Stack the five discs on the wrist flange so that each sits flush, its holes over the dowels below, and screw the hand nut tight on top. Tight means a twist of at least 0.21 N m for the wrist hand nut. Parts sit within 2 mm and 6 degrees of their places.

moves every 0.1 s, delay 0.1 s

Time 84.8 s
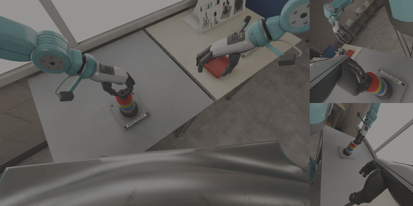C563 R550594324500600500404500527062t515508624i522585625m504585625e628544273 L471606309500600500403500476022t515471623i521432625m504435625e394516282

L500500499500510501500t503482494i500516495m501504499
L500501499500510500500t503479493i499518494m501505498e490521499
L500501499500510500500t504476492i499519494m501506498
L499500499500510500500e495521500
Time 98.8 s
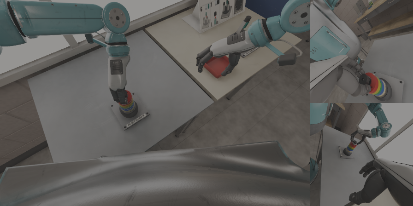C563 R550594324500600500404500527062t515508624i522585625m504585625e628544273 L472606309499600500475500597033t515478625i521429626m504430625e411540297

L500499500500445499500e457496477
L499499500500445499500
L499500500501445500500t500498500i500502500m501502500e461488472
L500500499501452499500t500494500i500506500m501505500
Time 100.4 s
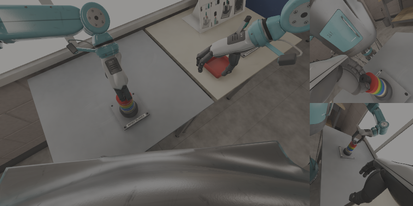C563 R550593324500600500404500527062t515508624i522585625m504585625e628544273 L472606309501600500469501595023t516473624i522434625m504435625e413541297

L500500499500556501500t502477493i499515496
L500500499501555501500e535493509
L500500499501554501500t501480494i500513496m501504498
L500500499501548501500t500492498i499505498m500502499e522491504
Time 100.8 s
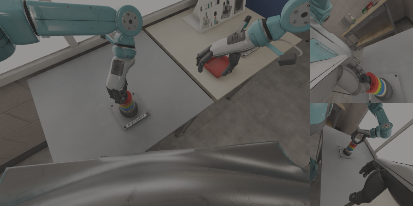C563 R550594324500600500404500527062t515508624i522585625m504585625e628544273 L472606309501600500546500589023t516473624i521434626m504436624e427539302

L500500499500539500500t499500500i499500500m500499500
L500500499500524500500t499501500i499499500
L500500499501510500500t499501500i500499500m500498500
Lt499501499i500498499m500497500
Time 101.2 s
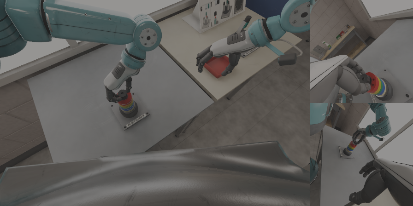C563 R550593324500600500404500527062t515508624i522585625m504585625e628544273 L472606309500600499581501558027t517476625i521432626m504435625e431537302

Lt499502499i500497499m500496500
Lt499502499i500497500
L499500500500495500500t500502500
L499500501500483500500t500501500
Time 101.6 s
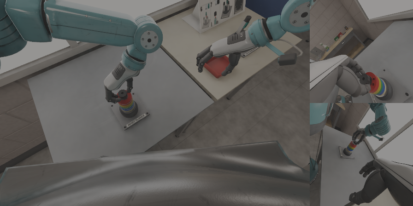C563 R550593324500600500404500527062t515508624i522585625m504585625e628544273 L472606308500600500582500558032t516478624i521429625m504431625e431537302

L500500501500469500500t500499500i500501500m500499500e492504499
L500500501500456500500i500501500m500499501
L500500500500448500500e475505495
L499501500500446500500
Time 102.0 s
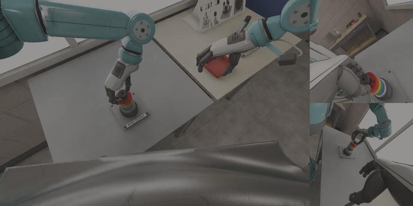C563 R550594324500600500404500527062t515508624i522585625m504585625e627544273 L472606309500600500544500590033t516478624i521429625m504430625e424539301

L499500501500445500500t499500501e463503489
L499500500500445500500
L499500500500445500500e457500482
L499500500500445499500
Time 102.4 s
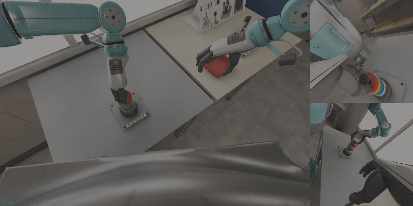C563 R550594324500600500404500527062t515508624i522585625m504585625e628544273 L472607309499600500466500594033t515478625i521429625m504429626e408541296

L500500501500445499500e457494475
L500500500500445500500
L499499500500449500500t500494500i500504500m500505500
L499499500500457499500i500505500e475485479
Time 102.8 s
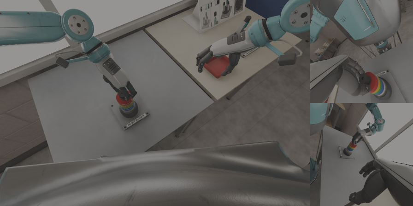C563 R550594324500600500404500527062t515508624i522585625m504585625e628544273 L472607309499600500409499541033t515477625i521429625m504430626e392537285

L500500499501469499500t500494500i501500500m500506500
L500500500t500496499i500503499m500502499
L500500500500502500500t502485496i499510498m501504498
L500500500500518500500t503480493i499514496m501506497
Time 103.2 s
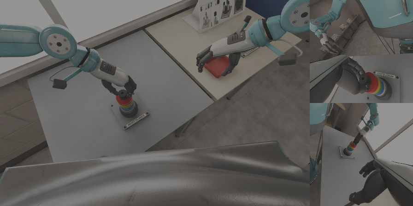C563 R550593324500600500404500527062t515508624i522585625m504585625e628544273 L472606309500600500400500507026t514473625i521431625m504433626e389534282

L500500500500532500500
L500500500500544500500t502481494i499514496m500507498e524513520
L500500499500552500500t502480494i499515496m500508498
L500500499500555500500t502476492i499518495m500509497e540506526
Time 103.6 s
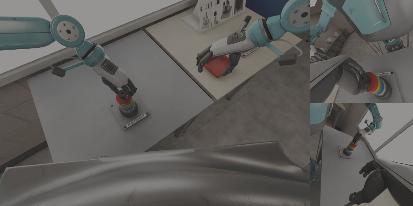C563 R550593324500600500404500527062t515508624i522585625m504585625e628544273 L472607309500600500416500554024t515471624i521431625m504434625e398540290

L500500499500555500500t503474490i500519494m501509496
L500500499500555501500t503473490e545500522
L500500499500555501500t503474491m501508497
L499500499500555501500i499517495e540496514
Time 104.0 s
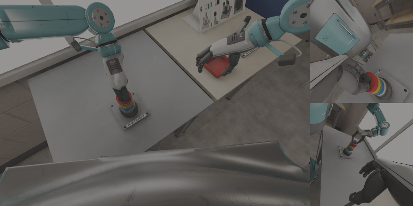C563 R550594324500600500404500527062t515508624i522585625m504585625e628544273 L472607309501600500480500598023t515472624i521433625m504435625e416541299

L499500499501555500500t503475491i499516495
L499500499501555500500t503476492m500507498e530493507
L499500499501551501500t502485496i499509498m500504499
L499500499501543501500t500497500i500502500m500501500
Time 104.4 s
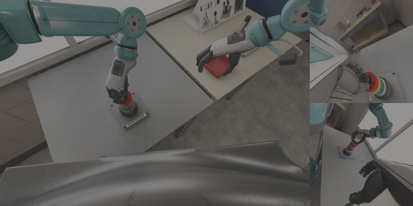C563 R550593324500600500404500527062t515508624i522585625m504585625e628544273 L472606309501600499555500583023t515472624i521433625m504435625e429539302

L498500499501532501500t499501500i500499500m500499500
L498500500500517500500t499501500i500499500m500498500e506494501
L499500500500505500500t499501500i500498500m500497500
Li500497500m500497500
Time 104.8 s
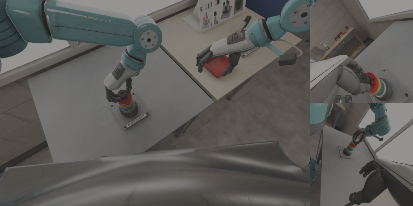C563 R550593324500600500404500527062t515508624i522585625m504585625e628544273 L472606309500600499582500557028t515476625i521431625m504433625e431537302

Lt499502499m500497500
L500500500i500500499
L500500500500498500500i500501500
L500500500500488500500t500501500
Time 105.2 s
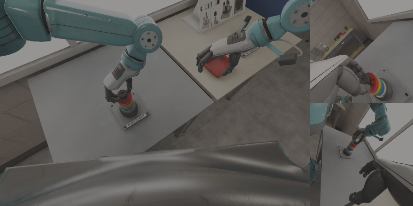C563 R550593324500600500404500527062t515508624i522585625m504585625e628544273 L472606309500600500582500557032t515477624i521430625m504430625e431537302

L500500500500474500500m500499500
L500500501500460500500t501500500
L500500501500451500500i500499500e479506496
L500501500500446500500
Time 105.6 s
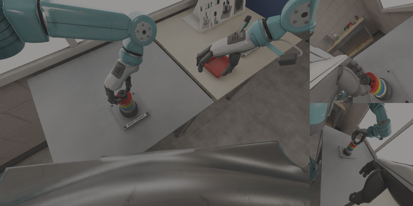C563 R550593324500600500404500527062t515508624i522585625m504585625e628544273 L472606309500600500558500581033t515478624i521430625m504429625e428539302

L500500500500445500500e466503491
L499500500500444500500
L499500501500445500500e457500483
L499500500500445499500
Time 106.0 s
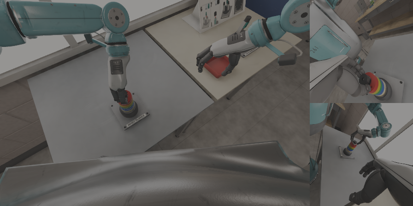C563 R550593324500600500404500527062t515508624i522585625m504585625e628544273 L472606309499600500472500596034t515478624i521429625m504429626e410541296

L499499500500445499500e456495476
L499500500500444500500
L500500500500445500500t500498500i500502500m500503500
L500500499500453499500t500495500i500505500m500506500e471485476
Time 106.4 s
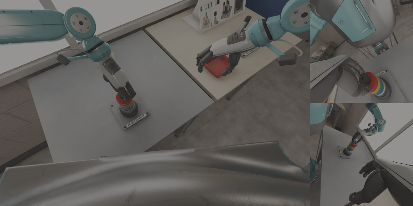C563 R550593324500600500404500527062t515508624i522585625m504585625e628544273 L472607309499600499411499546034t515478624i521429625m504429626e393538286

L500499499501463499500i500501500
L500499500501479499500t500496500i500499500m500501500
L500500500500495499500t500501500i500502499m500502499
L500500500500513500500t501490498i499509498m500505498
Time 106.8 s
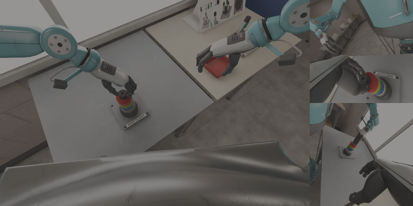C563 R550594324500600500404500527062t515508624i522585625m504585625e628545274 L472607309500600500400500504028t515474624i521430626m504433626e388534282

L500500499500527500500t502479494i499516496m500508497
L500501500500540500500t502475492i499518495m501509497e520513518
L500501500500550500500t501480493i500515496m501507497
L501500500500555500500
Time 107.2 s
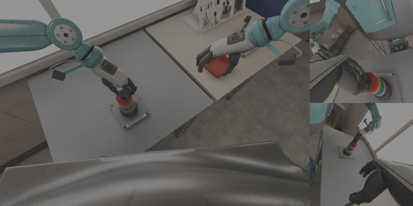C563 R550594324500600500404500527062t515508624i522585625m504585625e628544274 L472607309500600500407500537023t516472624i521432625m504434625e393538286

L500500499500555500500t501478492i499516495m500509497e543505526
L500500499501555500500t502475491i498518495
L500500499501555500500t503473490i498518494m501509497e543498519
L500500499501556501500i499518494
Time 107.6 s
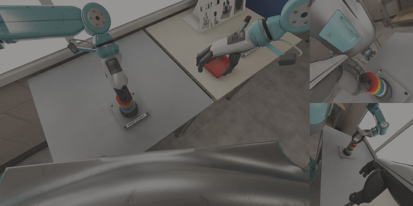C563 R550594324500600500404500527062t515508624i522585625m504585625e628544273 L472607309501600500471501596023t515472624i521433625m503435625e414541298

L500500499501556501500t502474491i500517495e538495512
L500500499501555501500t502475491i500516495m500508497
L499500499501554501500t501480494i499512497m500506498e528492506
L499500499500548501500t501492498i499505499m500502499
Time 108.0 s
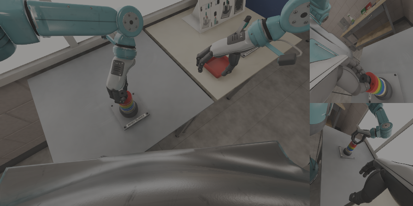C563 R550594324500600500404500527062t515508624i522585625m504585625e627544273 L472607309501600500548500588023t515473624i522434625m504436625e428539302

L499500499500538501500t500501500i499499500m500499500
L499500499501522500500i500499500m500498500
L499500500501509500500t499501500i500498500m500498500
Lt499501500i500498500m500497500
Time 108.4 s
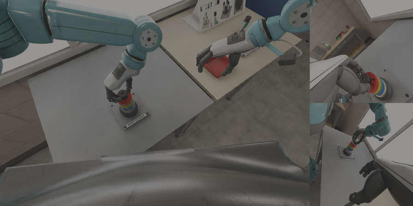C563 R550594324500600500404500527062t515508624i522585625m504585625e628544273 L472607309500600499582500558028t516476624i521432625m504434625e431538302

Lt499502499i500497500m500497500
Li500499500
L500501500500494500500
L500500500500481500500m501498500e495500499
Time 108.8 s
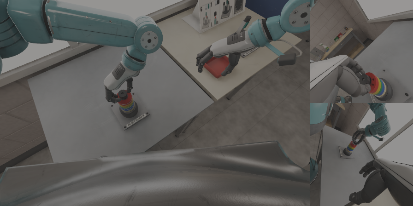C563 R550594324500600500404500527062t515508624i522585625m504585625e628544274 L472607309500600500582500558032t515478624i521430625m504431625e431538302

L500500500500467500500t500500501
L500500501501456500500t500499501m500499500
L500501500500449500500i500499500e475506495
L499500500500446500500
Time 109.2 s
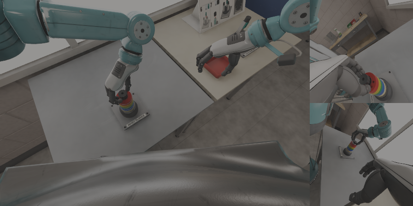C563 R550594324500600500404500527062t515508624i522585625m504585625e628545274 L472607309500600500543500590033t515478624i521430625m504429625e424540301

L499500501500446500500e464503490
L500500500500446499500
L500500500500446499500e457500482
L499500500500446500500
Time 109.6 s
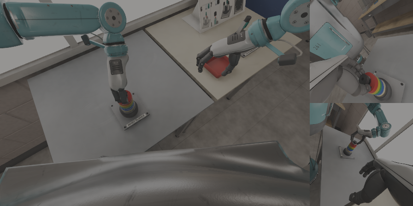C563 R550593324500600500404500527062t515508624i522585625m504585625e628544273 L472607309500600500466500594033t515477625i521429626m504429625e408541295

L499500500500446500500e458494476
L499500500500446499500
L499499500500450499500t500495500i500505500m500505500
L500499499500458499500e475486479
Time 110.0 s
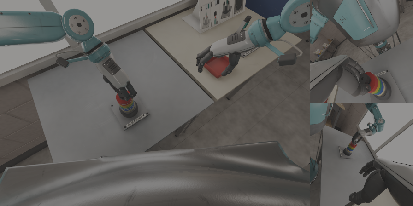C563 R550593324500600500404500527062t515508624i522585625m504585625e628544273 L472607309499600500409500543032t515477625i521429626m504430625e392538285

L501500499500472499500t500495500i500501500m500505500
L500500500t500499500i499502500m500501500
L499500500500504500500t501489497i499508498m500503499
L500500500501519500500t502480494i499515496m500506498
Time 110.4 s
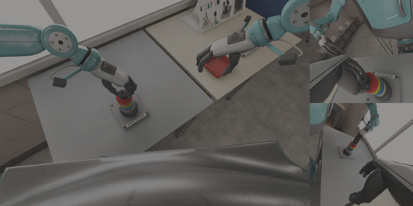C563 R550593324500600500404500527062t515508624i522585625m504585625e628544273 L472606309500600499401500511027t515474625i521431626m504433626e389535283

L500501500501532500500m501507497
L500500500500544500500t501481494i499516495m501507497e526510521
L500500500500551501500t501480494
L501500500500554500500t501478493i499517495m500508497e541505526
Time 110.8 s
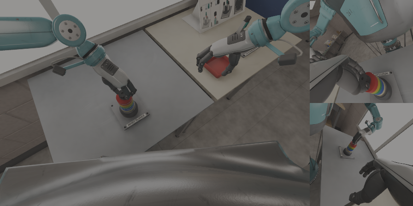C563 R550593324500600500404500527062t515508624i522585625m504585625e628544273 L472607309500600500419500558023t516472624i521432626m504434625e399540290

L501500500500554500500t502475491i499519494
L501500499500554500500t502474491m501508497e544500521
L501500499501554501500
L500500499501554501500t501475491i500517494e539496513
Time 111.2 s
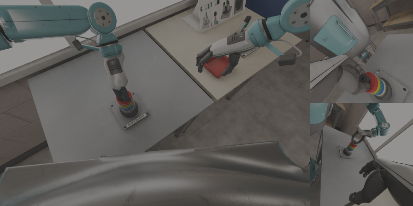C563 R550594324500600500404500527062t515508624i522585625m504585625e628544273 L472607309501600500483501599023t516472624i521433625m504435625e416541299

L500500499500554501500
L500500499500554500500t501477492i499516495m500506498e530493507
L500500499500550500500t501486497i499508498m500504499
L500500498501542500500t500499500i499501500m500501500
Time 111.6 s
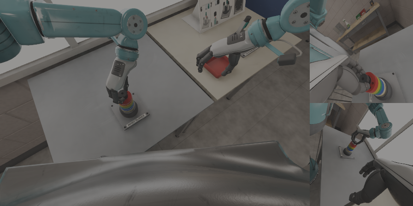C563 R550594324500600500404500527062t515508624i522585625m504585625e628544273 L472607309501600499557500582023t516472624i522433625m504435625e429539302

L500500498501530501500t500501500i500499500m500499500
L499500499501515501500t499501500i500499500m500498500
Lt499501500i500498500m500497500
Lt499501500i500497500m500497500
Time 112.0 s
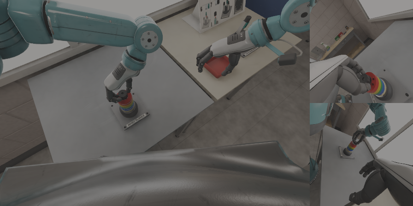C563 R550593324500600500404500527062t515508624i522585625m504585625e628544273 L472607309500600500582500558028t517476625i521432626m504434625e431538302

Lt499502499m500497500
Li500499500
L500500500500499500500t499501499
L500500500500488500500t499500500e499499500
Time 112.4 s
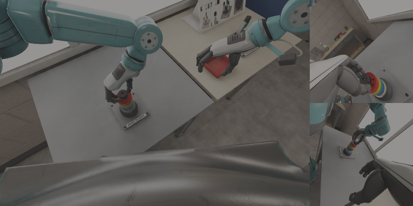C563 R550593324500600500404500527062t515508624i522585625m504585625e628544273 L472607309500600500582500558033t516478624i521429626m504431625e431538302

L500500501500474500500m500499500
L500500501500460499500
L500501500500450499500e477507496
L500501500500445500500
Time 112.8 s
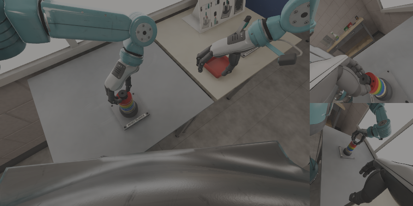C563 R550593324500600500404500527062t515508624i522585625m504585625e628544273 L472607309500600500550500587033t515478624i521429626m504429625e425540301

L500500501500444500500e465503490
L499499501500444500500
L499500500500444500500e457500483
L499500500500444499500
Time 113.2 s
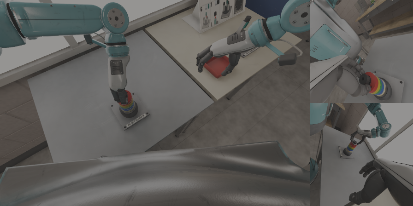C563 R550594324500600500404500527062t515508624i522585625m504585625e628545273 L472607309499600500471499596033t515478624i521429626m504429625e410541296

L499500500500444499500e455496475
L499500500500444499500
L500500499500445500500t500498500i500503500m500502500e465487474
L500500499500452499500t500495500i500506500m500505500
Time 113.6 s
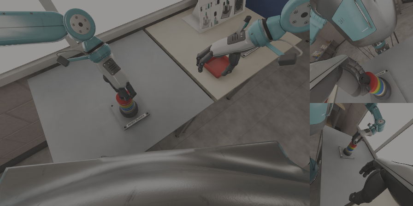C563 R550593324500600500404500527062t515508624i522585625m504585625e628544273 L472607309499600500411499545033t515478624i521429626m504429625e393538286

L500499500500462499500i500501500
L500499500500479499500t500496500m500505500
L500500500501495500500i499505499m500501500
L500500500501513500500t501486496i499513497m500504498
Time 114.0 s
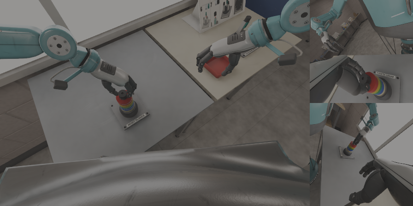C563 R550593324500600500404500527062t515508624i522585625m504585625e628544273 L472607309500600499400500502027t515474625i522431626m504433626e388534282

L500500500500527500500t502479493i499517495m501507497e510510510
L500501500500540500500
L500500499500550500500t502479494i499518495m501508498
L500500499500555500500t502477492i499520494m500509497e538509527
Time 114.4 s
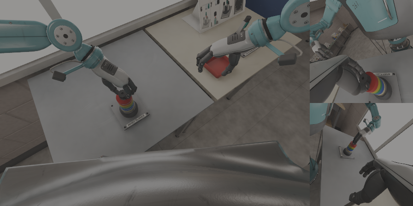C563 R550593324500600500404500527062t515508624i522585625m504585625e628544273 L472607309500600500406500535024t515472624i521432626m504434625e392538285

L500500499500556500500t503474491i499521493
L500500499500556501500e545501524
L499500499500556501500t503475491i499519494
L499500499500556501500t503476492i499518494m501507497e543497516
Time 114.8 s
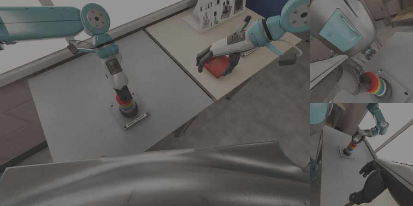C563 R550593324500600500404500527062t515508624i522585625m504585625e628544273 L472607309500600500469500595023t515472624i521433626m503435625e414541298

L499500499500556500500t503477493i499517495m501506498
L499500499501556500500t503478493e534493509
L499500499501555500500t502483495i500513496m500504498
L499500499501548501500t500493498i500505499m500502499
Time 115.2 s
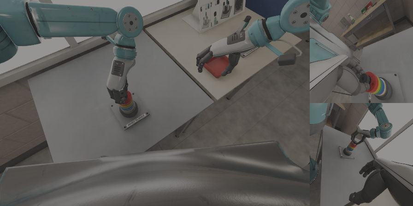C563 R550594324500600500404500527062t515508624i522585625m504585625e627544273 L472607309501600500539500592023t515473624i521433626m504435625e425540301

L499500500500538501500t499500500i500499500m500499500e514493502
L499500500500522500500t500501500i500498500
L499500500500508500500t500501500i500498500m500498500
Lt500501500i500498500m500497500
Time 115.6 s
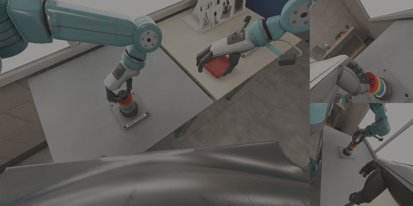C563 R550594324500600500404500527062t515508624i522585625m504585625e627544274 L472607309500600500582500557028t515476625i521432626m504434625e431538302

L500500500t500502500i500497500m500496500
hold
L501500500500494500500t500502499
L500500500500481500500t500501500m500499500
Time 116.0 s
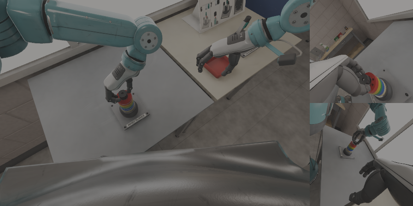C563 R550594324500600500404500527062t515508624i522585625m504585625e628544274 L472607309500600500582500558033t515478624i521429626m504430625e431538302

L500500500500467500500t500499500
L500500501500455500500t500499500i500501500e483505497
L500501500500449500500
L500500500500446500500e468504492
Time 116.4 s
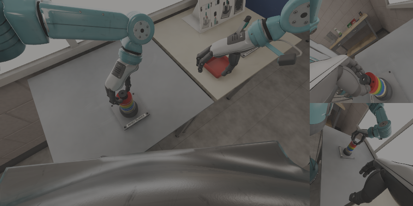C563 R550594324500600500404500527062t515508624i522585625m504585625e628544273 L472607309500600500542500591033t515478624i521429626m504430625e424540301

L499500500500445500500
L499500501500445500500e458501485
L499500500500446500500
L500499500500446499500e456497478
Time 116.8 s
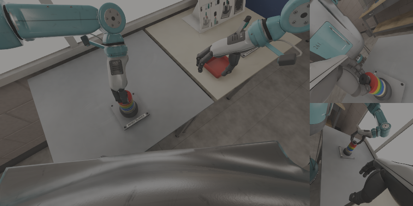C563 R550594324500600500404500527062t515508624i522585625m504585625e628544273 L472607309499600500464500593033t515477624i521429626m504430625e408541295

L500500500500445499500
L499500500500445500500e460491473
L499500500500450500500t500496500i500506499m500505500
L500499500501458499500
